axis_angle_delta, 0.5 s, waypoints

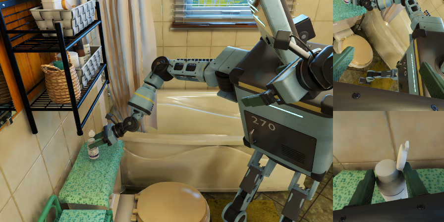R 499 -681 806, 80 -48 -36, -52 -86 0, 46. L 405 58 1308, -34 -77 -54, -92 14 38, 110. Camera 933 289 1549, -60 -63 -50, -72 69 -1

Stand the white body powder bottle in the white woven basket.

right position: 0.0 0.1 2.3; rotation: -0.37 -0.57 0.73 0.2; gripper: 3.6
left position: 0.0 0.0 0.0
